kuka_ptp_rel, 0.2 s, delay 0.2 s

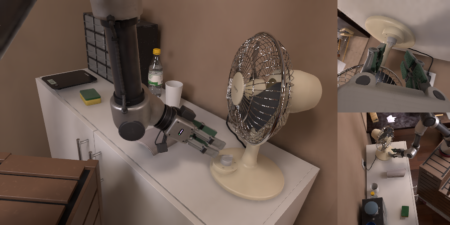R joints -53 33 139 -135 54 168, 676 312 100, 85 16 -51, -23 97 -8, 50. Camera 554 -244 489, 0 87 -48, 100 4 7

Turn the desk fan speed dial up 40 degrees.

GRIP(49.9)
